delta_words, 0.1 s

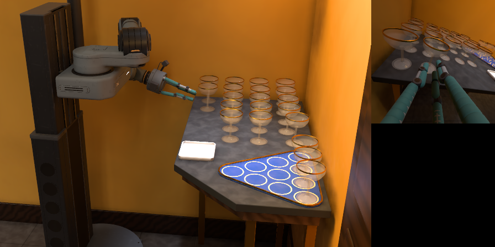R 33 735 1980, 93 27 -25, 10 -84 -54, 25. Base. Camera 801, 0 40 91, 100 -1 0

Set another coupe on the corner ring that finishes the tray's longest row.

R right 30 down 16 near 6 tipaway 0 B500500500
